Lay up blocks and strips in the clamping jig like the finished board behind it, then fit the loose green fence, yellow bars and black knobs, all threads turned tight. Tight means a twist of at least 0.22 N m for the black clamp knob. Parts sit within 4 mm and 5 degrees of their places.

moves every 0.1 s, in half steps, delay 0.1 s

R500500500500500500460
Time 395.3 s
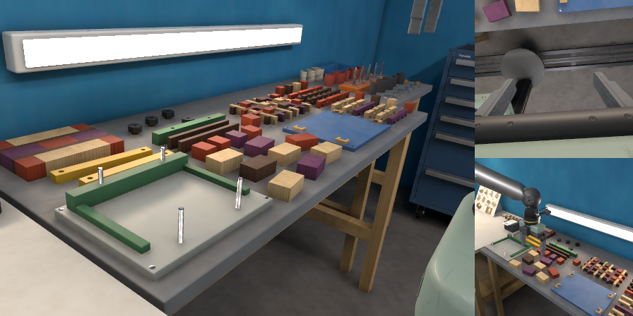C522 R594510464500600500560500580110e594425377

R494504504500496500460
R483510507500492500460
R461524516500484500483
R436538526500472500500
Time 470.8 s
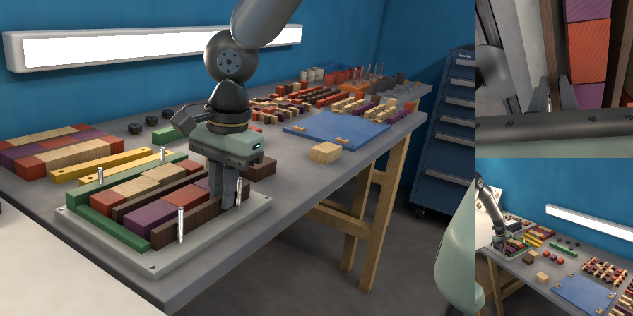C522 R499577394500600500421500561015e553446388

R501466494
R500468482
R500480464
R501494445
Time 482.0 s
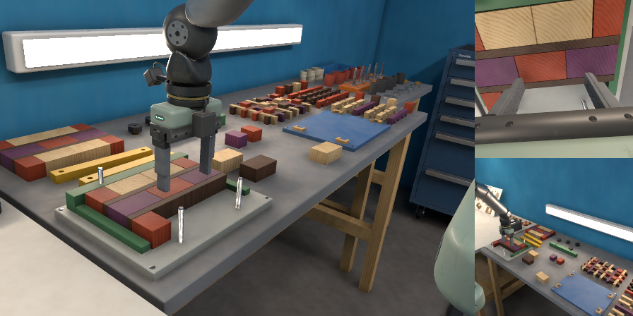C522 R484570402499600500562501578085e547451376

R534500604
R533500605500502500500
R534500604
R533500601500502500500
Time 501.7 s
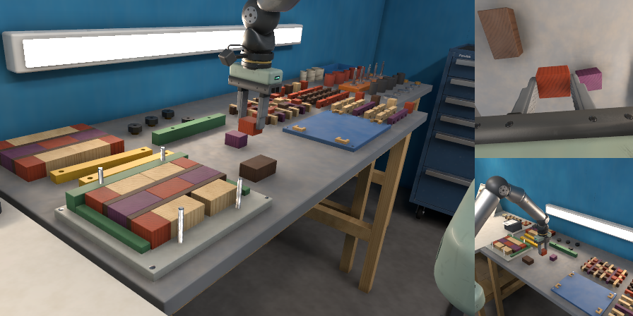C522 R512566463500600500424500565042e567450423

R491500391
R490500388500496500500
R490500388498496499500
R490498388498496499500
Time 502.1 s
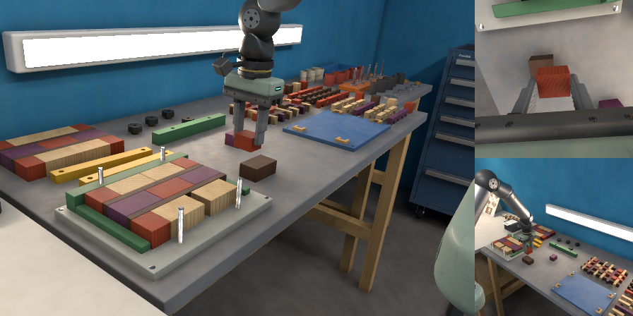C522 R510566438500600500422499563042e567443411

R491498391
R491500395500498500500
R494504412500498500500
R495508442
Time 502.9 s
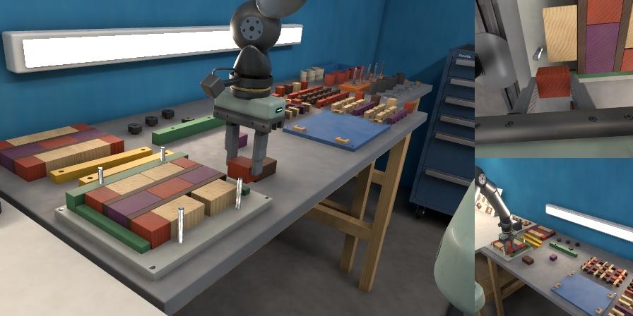C522 R507568408500600500420500560042e564440397

hold
R497508501
R497516501502500501500
R498520499
R497520496
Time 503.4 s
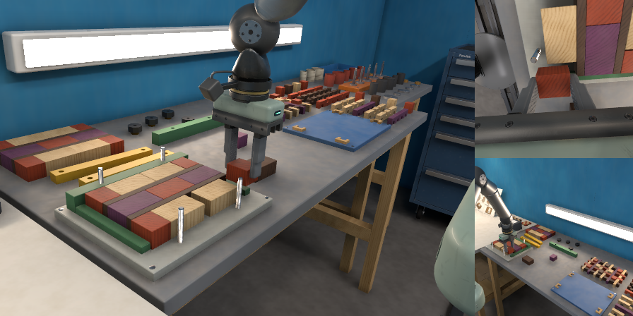C522 R507569409500600500420500560042e563441397

R494516495
R491510491
R492504489
R494502490
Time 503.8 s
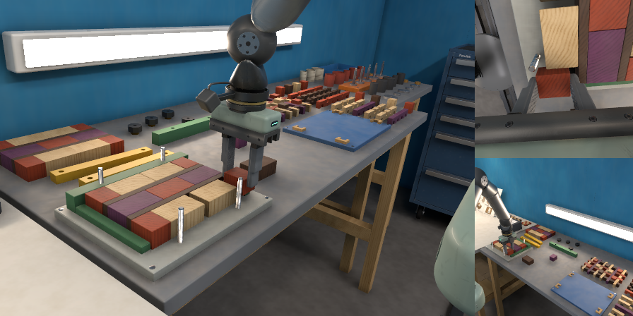C522 R506573407500600500420500560042e560443397

R496506494
R498510499
R499514502
R499516502
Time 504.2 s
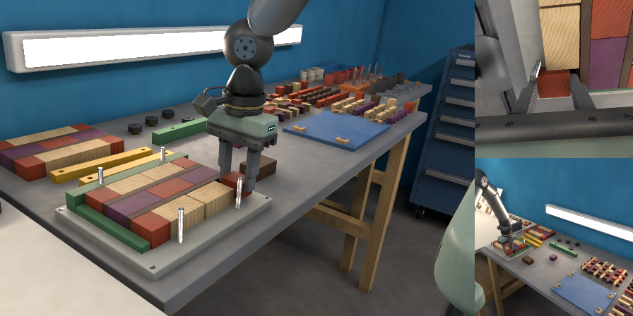C522 R505574406500600500420500560042e559444396

R500514500
R500508500
hold
R500502500
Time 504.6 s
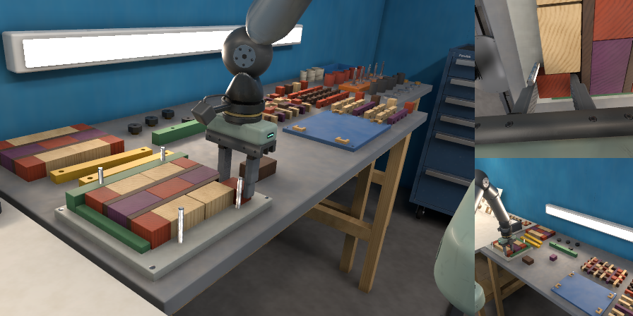C522 R505577406500600500420500560042e557445397

hold
hold
R500502500500500500510
R500502500500500500504
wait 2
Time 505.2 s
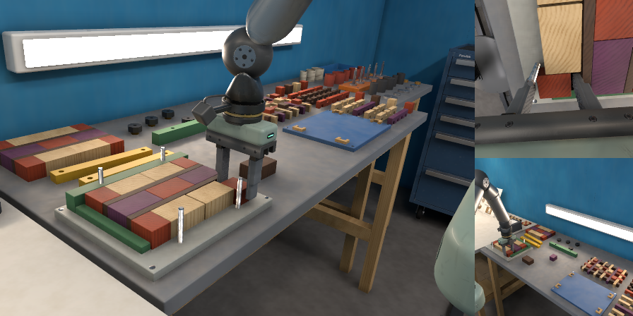C522 R505577406500600500420500560046e557445397

R500490500
R500474500
R508466493
R524468483
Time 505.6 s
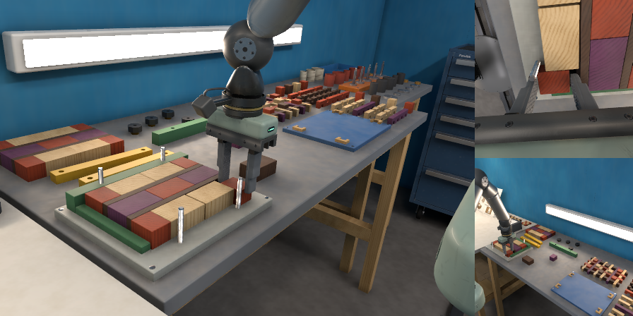C522 R505574406500600500420500560046e559444396

R539480470
R553494459
R549514464
R530536479
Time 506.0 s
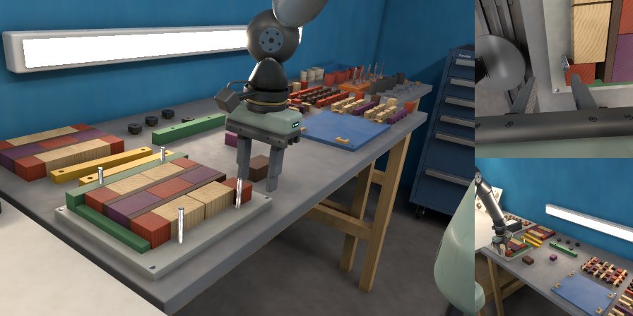C522 R514571399500600500420499560046e566438393

R511544492e470518497
R504534497e474518498
R496518503e483514503
R486508511e488510507
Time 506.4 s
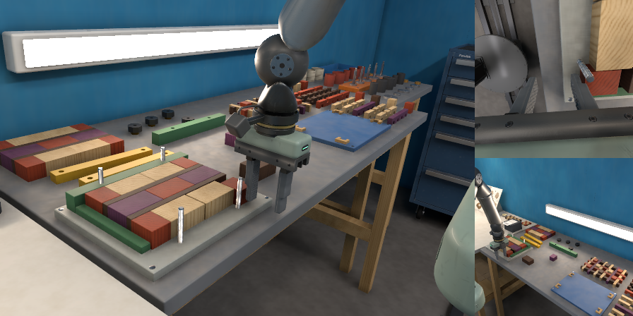C522 R517578397500600500420500560046e562441391

R482502514e491508509
R485500513e495506506
R489500508
hold
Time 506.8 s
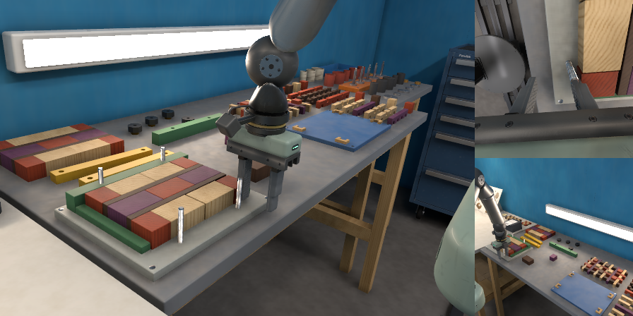C522 R514579400500600500420500560046e560442393

hold
hold
R503494499
R504486495
R504476497
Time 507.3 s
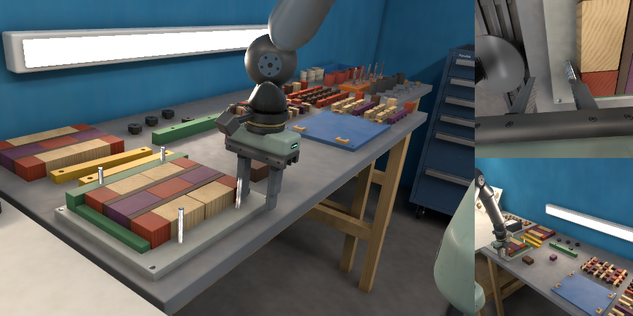C522 R514578400500600500420500560046e560442393

R500468500
R496466512
R491468527
R480480555
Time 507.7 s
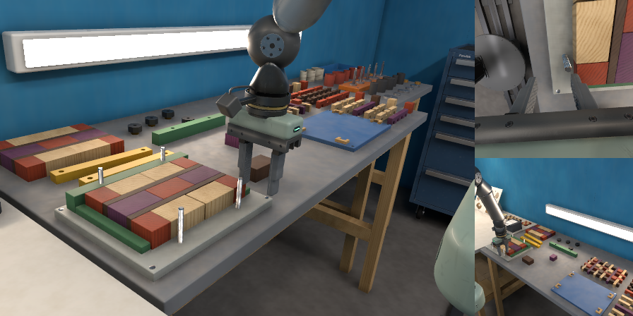C522 R513571401500600500420500560046e565439392

R471494577500500500492
R467502591
R465500594
R466500597
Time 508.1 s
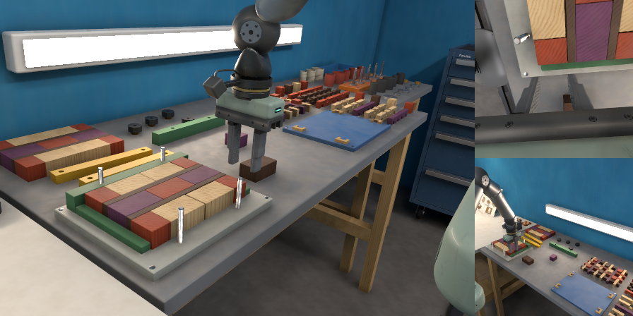C522 R507570418500600500420500560038e564441400

R465500599
R464500596
R464500596
R464500596
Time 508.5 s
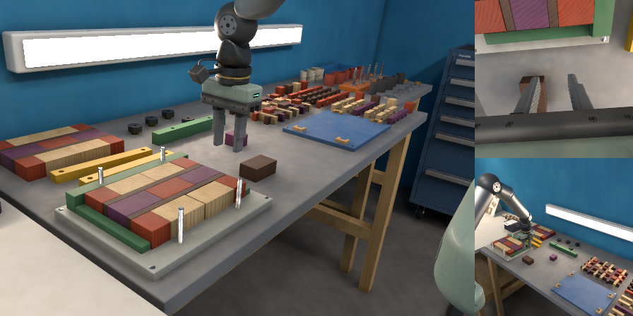C522 R499569440500600500420500560038e560448411

R464502596
R464502596
R466500597
R466500597
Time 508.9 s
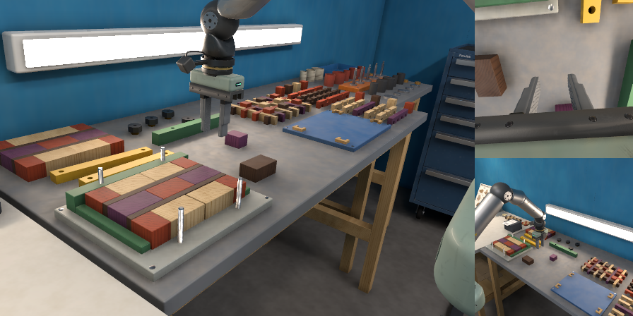C522 R491570462500600500420500560038e556459422

R464500596
R464500596
R465500594
R467500584
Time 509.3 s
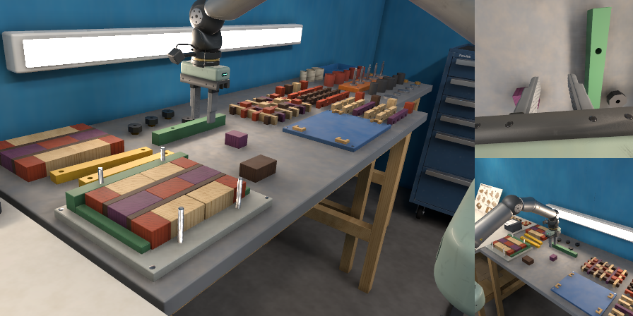C522 R483569483500600500420500560038e552474433

R470500574
R476502562
R482508545
R489508526
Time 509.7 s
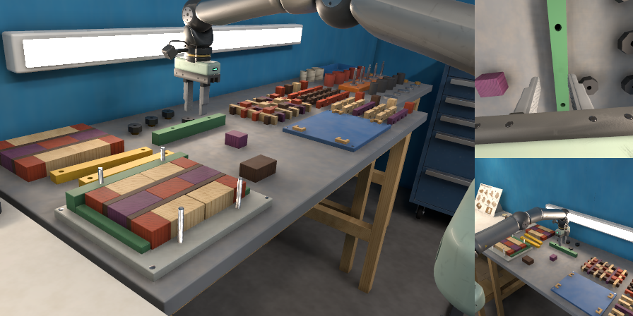C522 R478570498500600500420500560038e547497440

hold
hold
hold
hold
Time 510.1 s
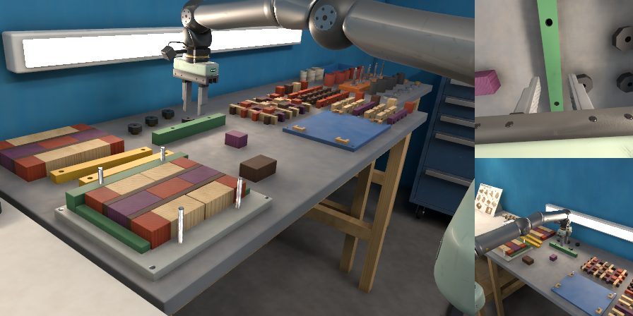C522 R477571500500600500420500560038e545506441

R500508500
R500518500
R499528502
R500532500
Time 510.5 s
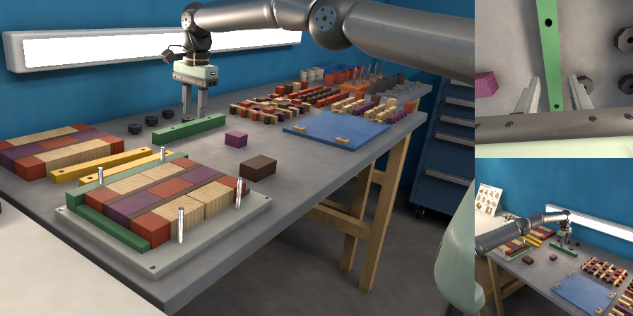C522 R477574500500600500420500560038e545507441

R500526500
R500514500
R500506500
R500502500
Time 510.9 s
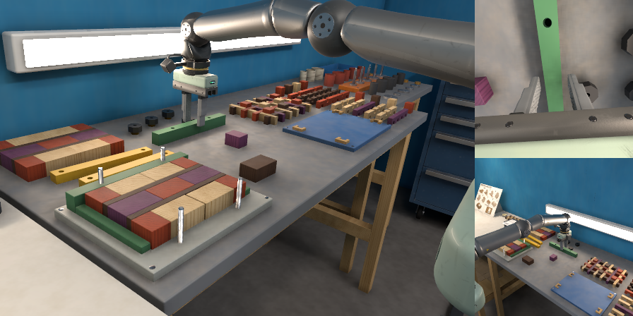C522 R477579500500600500420500560038e545510441

hold
R500500500
R500498500500500500462
hold
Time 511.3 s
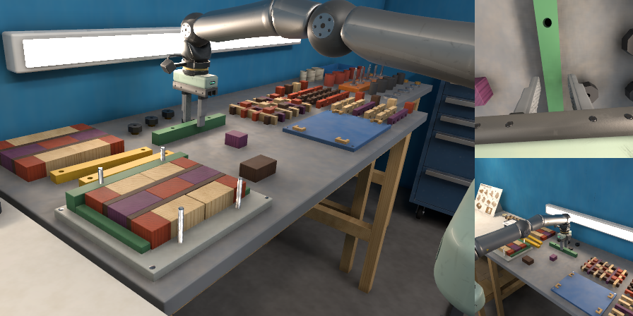C522 R477579500500600500420500560036e545510441

hold
hold
hold
R501490498
R500476496
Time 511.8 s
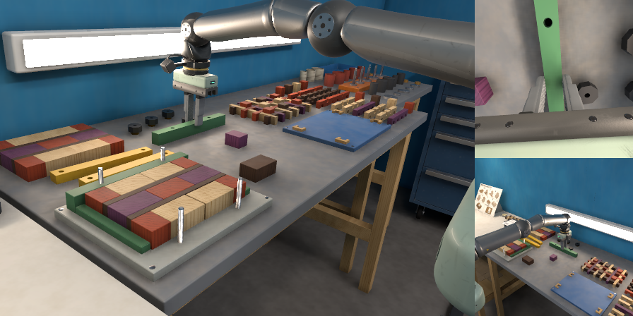C522 R477578500500600500420500560023e545510441

R503448481
R506428461
R511422436
R515436420
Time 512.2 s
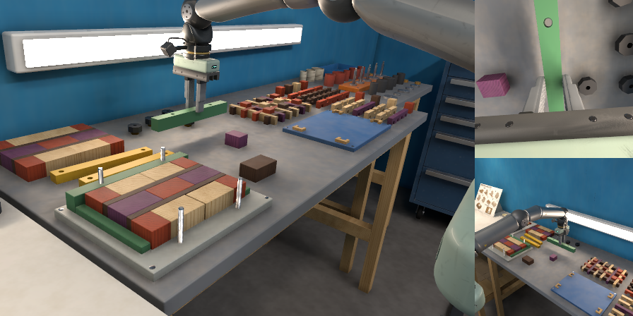C522 R478566494499600501420499560023e547494439

R516456412498500499500
R517476410e516416450
R516492412
R516498412
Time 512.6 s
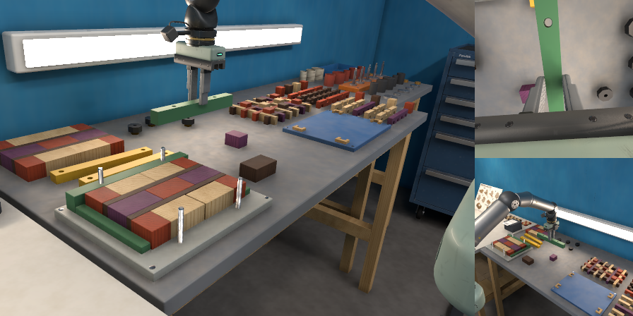C522 R481558475500600500420500560023e552470429

R516500412
R515498411
R515498410
R516500412
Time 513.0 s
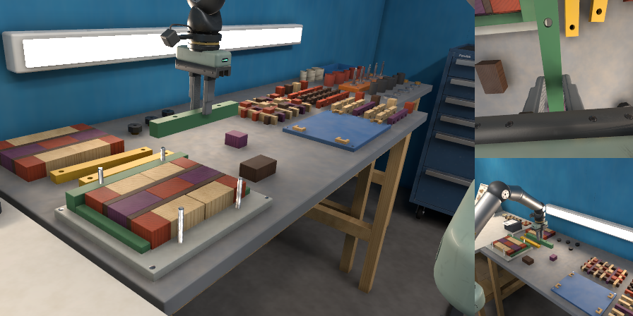C522 R485558455500600500420500561023e555457419

R516500412
R516498412
R516498412
R515500411
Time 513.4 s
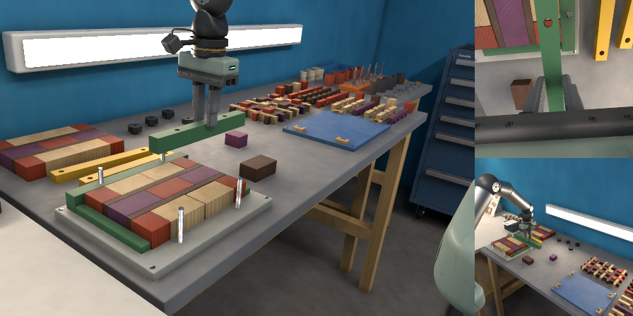C522 R489558435500600500420500561023e558449409

R515500411
R515498411
R516498412
R516500412
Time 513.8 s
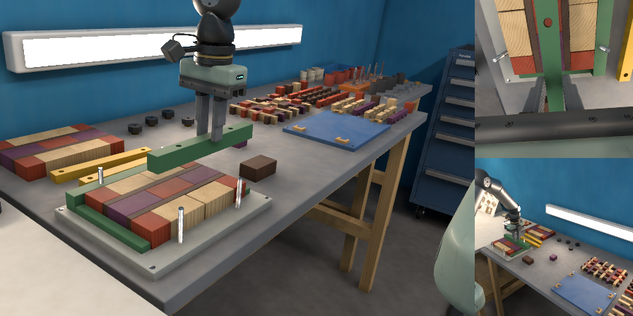C522 R492558415500600500420500560023e561444400

R516500412
R516498414
R514500418
R512502426
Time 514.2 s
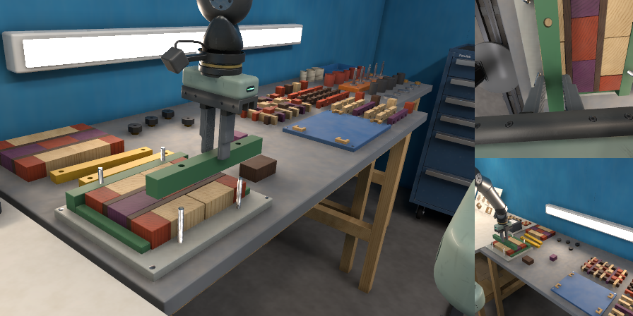C522 R496558396500600500420500561023e563440391

R509506449
R505508471
R502506487
hold
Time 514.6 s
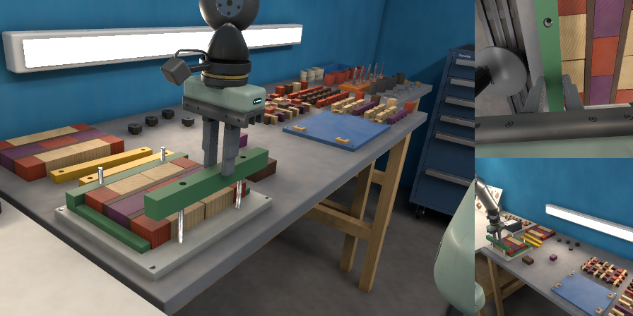C522 R497559386500600500420500560023e564439387

hold
hold
R499502502
R496504503
R496506503
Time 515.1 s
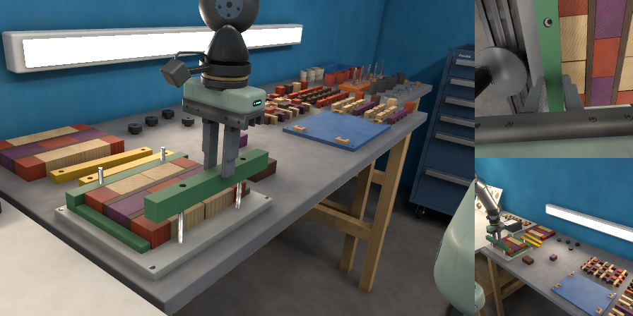C522 R497560386500600500420500560023e563439387

R499508502
R500512500
R500514500
R500522500
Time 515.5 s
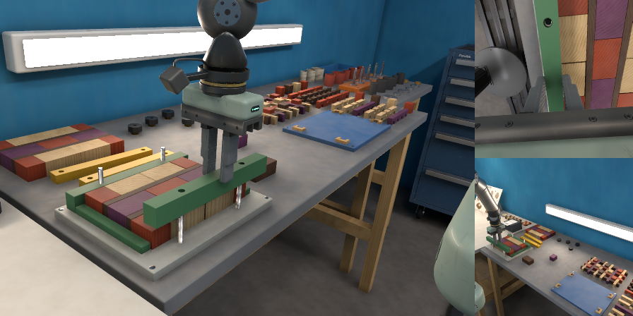C522 R497562386500600500420500560023e562440387

R500530500
R500534500
R500532500
R500528500
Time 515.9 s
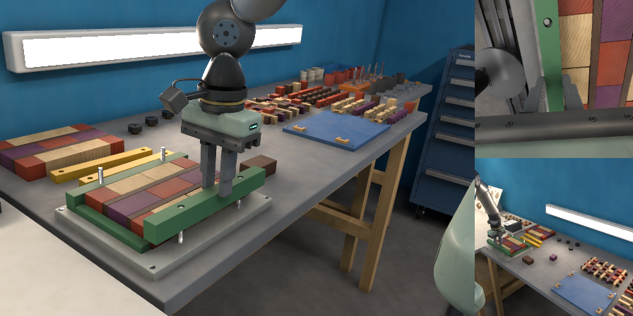C522 R497569386500600500420500560023e558443387

R500522500
R500514500
R500508500
hold
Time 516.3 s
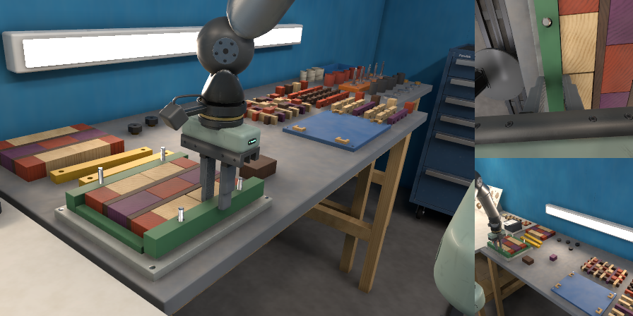C522 R497573386500600500420500560023e555445388

hold
R500502500500500500510
R500502500500500500505
hold
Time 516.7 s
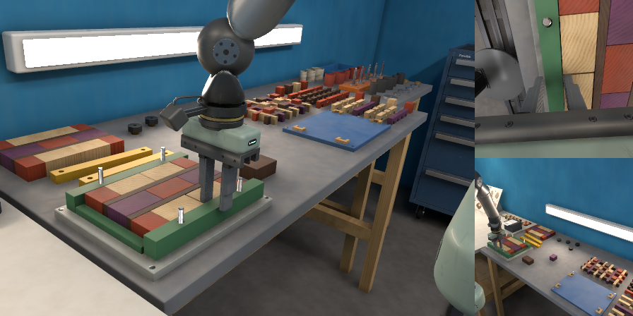C522 R497573386500600500420500560031e555445388

hold
R499492502
R498476504
R488460516
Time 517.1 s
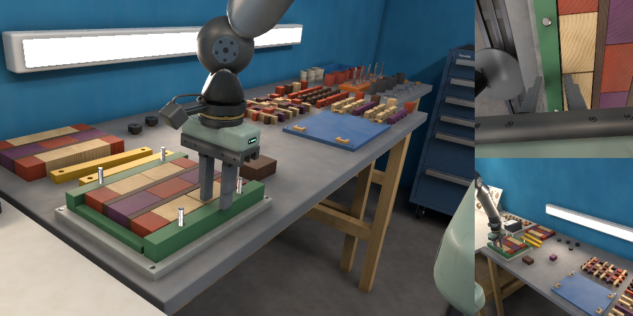C522 R497572387500600500420500560028e555445388

R470452539
R453460559500500500510e495506520
R441478574
R435494582
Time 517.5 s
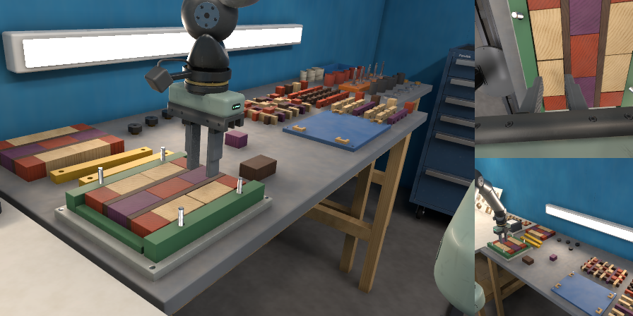C522 R489563396500600500420500560038e557444391

R436500585500502500500
R435500582
R434500584
R434502584
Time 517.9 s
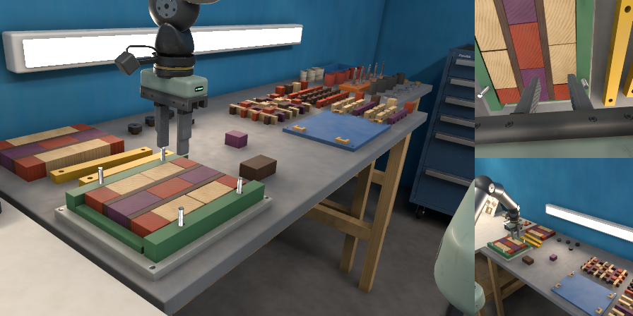C522 R476563413500600500421500561038e549453399

R434502584500502500500
R439508579
R447518567
R463532549
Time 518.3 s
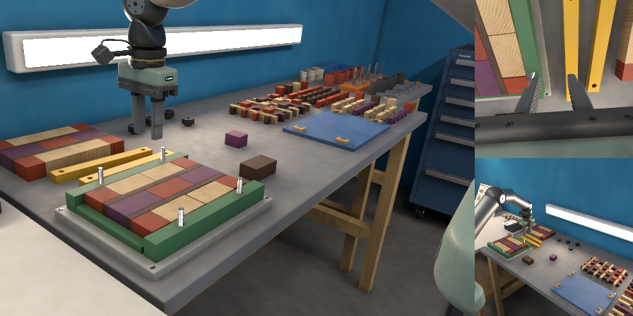C522 R461564433501600499421501562038e541467408

R479548525
R492550507
R499534502
R500516500
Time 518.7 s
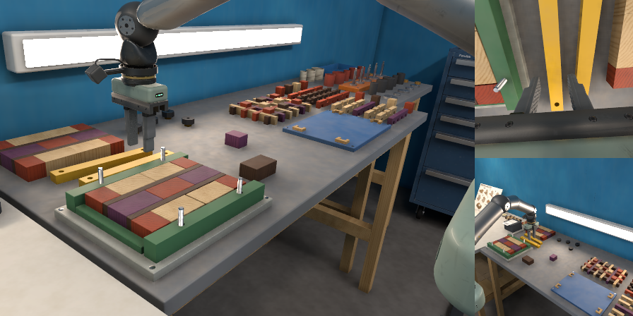C522 R457574438501600500421501562038e536479412

hold
hold
R500500500
hold
R500506500
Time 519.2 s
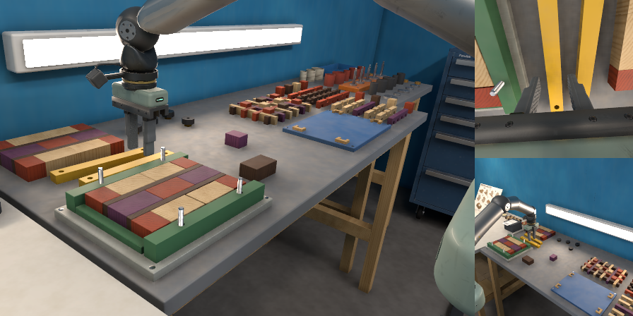C522 R457575438500600500421500562038e535480412

R500516500
R500528500
R500536500502502501500
R500534500
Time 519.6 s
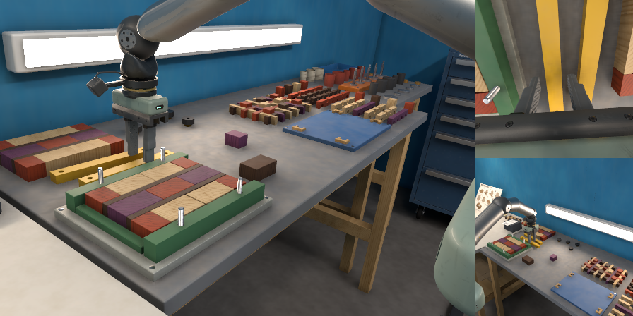C522 R457579438500600500421500562038e535482413

R500524500
R500510500
R500502500
hold
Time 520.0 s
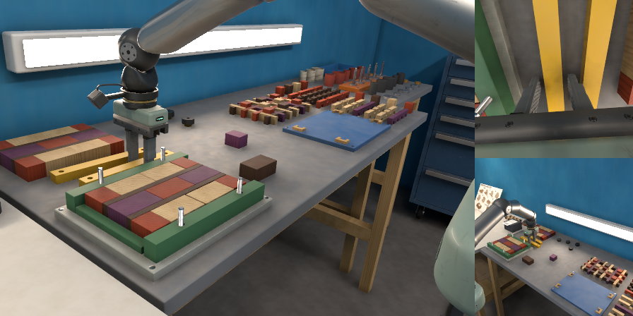C522 R457584438500600501422500562038e533484413

hold
hold
R500500500500500500462
hold
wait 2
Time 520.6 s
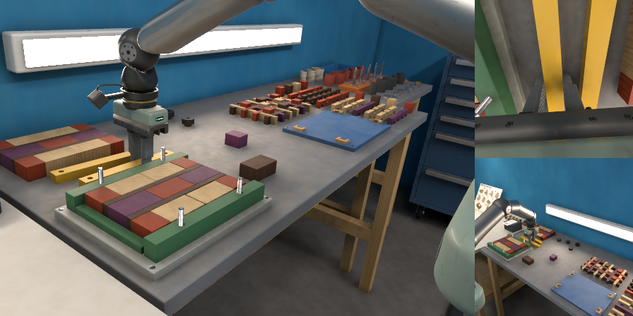C522 R457584438500600501422500562023e533484413

R500492500
R500480500
R500456496500502500500
R502428492500504500500
